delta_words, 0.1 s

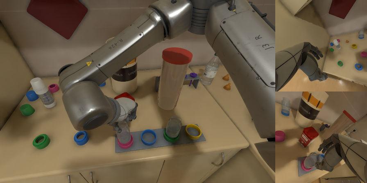R -49 404 279, 3 100 1, 53 -3 85, 41, tips 14 20 134, 26 76 136, 6 78 135, -11 46 60. L -336 119 156, 0 100 0, 73 0 -68, 59, tips 12 -13 134, 26 -89 135, 6 -89 135, -11 -43 71. Base. Head -8 42. Camera 546, 0 67 74, 100 0 0

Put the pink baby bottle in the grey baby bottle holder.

R right 19 up 31 near 1 ccw 1 open 16t499493500i500511500m500508500r500498507 L right 37 down 21 away 29 cw 3 open 1t499500500i500500500m500500500r500500500 B500500500 E501499
